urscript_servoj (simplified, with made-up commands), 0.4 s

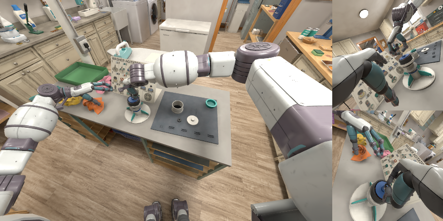R joints 99 22 -100 101 46 -56 66, 691 153 186, 4 4 -100, 86 50 6, 5, tips 24 39 133, 27 73 136, 9 55 85. L joints 40 46 -14 79 117 -69 -75, 717 345 174, 22 -55 -80, -31 74 -60, 119, tips 21 14 152, 30 -130 154, 6 -130 154. Torso joints 532. Base. Head -6 52. Camera 149 -8 701, 61 -7 -79, -11 -99 0
right: servoj([1.7305, 0.3763, -1.7529, 1.7643, 0.7974, -0.9759, 1.1481])
right: rq_move(245)
right: set_thumb([0.024, 0.039, 0.133])
right: set_index([0.027, 0.073, 0.136])
right: set_middle([0.009, 0.055, 0.085])
left: servoj([0.6983, 0.7998, -0.2471, 1.3805, 2.0409, -1.2072, -1.3064])
left: rq_move(0)
left: set_thumb([0.021, 0.014, 0.152])
left: set_index([0.030, -0.130, 0.154])
left: set_middle([0.006, -0.130, 0.154])
set_torso([0.532])
set_base([0.000, 0.000, 0.0000])
set_head([-0.1095, 0.9133])

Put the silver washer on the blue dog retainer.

right: servoj([1.7121, 0.3766, -1.7657, 1.7605, 0.7511, -0.9515, 1.1755])
right: rq_move(253)
right: set_thumb([0.025, 0.042, 0.131])
right: set_index([0.027, 0.071, 0.135])
left: servoj([0.6991, 0.8002, -0.2468, 1.3817, 2.0409, -1.2070, -1.3056])
set_base([0.000, 0.000, 0.0001])
